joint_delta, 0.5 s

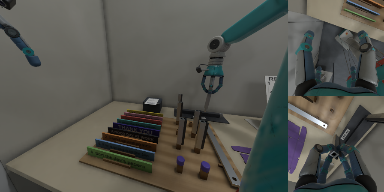R joints 40 122 -73 97 119 -61 60, 248 -664 188, -1 1 -100, 20 -98 -2, 17, tips 0 -16 124, 11 0 123, 0 15 124, -13 0 124. L joints 100 27 -65 87 -79 100 -8, 419 6 325, 0 0 -100, 0 -100 0, 126, tips 0 73 123, 73 0 123, 0 -73 123, -73 0 123. Torso joints 459. Base. Head -46 17. Camera 142 -67 318, 66 -68 -30, -72 -70 0

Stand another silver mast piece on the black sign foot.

R516486444397545485007485t500516492i481499488m499479488r521499487 B500500500
